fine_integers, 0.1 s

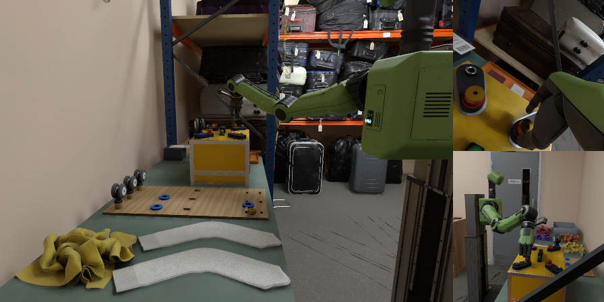R 465 -723 238, 2 0 -100, -4 -100 0, 24, tips 11 17 125, 15 69 125, 7 44 74, -10 40 66. Base. Camera 491 698 391, 1 -98 -20, -100 0 0
46469,-72335,23798,-31370,618,-344,2385,1086,1736,12480,1507,6857,12500,666,4385,7371,-989,4019,6630,0,0,0

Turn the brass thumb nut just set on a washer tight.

47576,-72108,23667,-31420,343,-637,1369,1786,2836,12380,1497,6907,12498,661,4380,7376,-987,4018,6594,6,0,5
